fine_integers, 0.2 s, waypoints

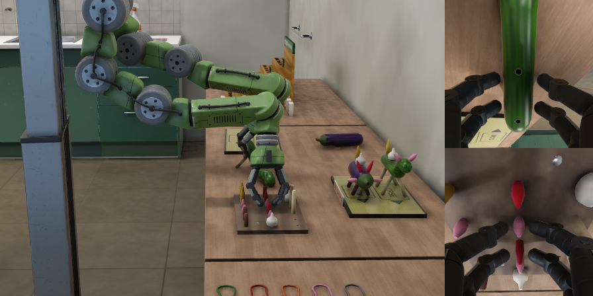R 490 -337 36, -4 -36 -93, 99 -12 0, 21, tips 19 -18 146, 18 19 146, -18 18 146, -18 -19 146. L 519 33 70, -18 41 -89, -98 -17 12, 40, tips 19 27 146, 18 -29 147, -18 -28 147, -18 27 146. Base. Camera 142 -1916 646, 14 95 -27, 99 -14 0
49038,-33683,3634,21464,19078,-4003,2146,1867,-1845,14618,1842,1901,14647,-1842,1832,14599,-1842,-1911,14638,51925,3301,7048,-21787,18788,6197,4004,1857,2741,14587,1842,-2863,14681,-1842,-2831,14681,-1842,2701,14591,0,0,0

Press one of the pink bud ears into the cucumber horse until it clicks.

49037,-33709,3667,21461,19075,-4007,2117,1871,-1846,14617,1842,1853,14611,-1842,1776,14600,-1842,-1921,14633,52382,347,6063,-23106,19698,4287,5331,1857,3445,14678,1842,-3491,14675,-1842,-3472,14677,-1842,3470,14683,-28,-18,0
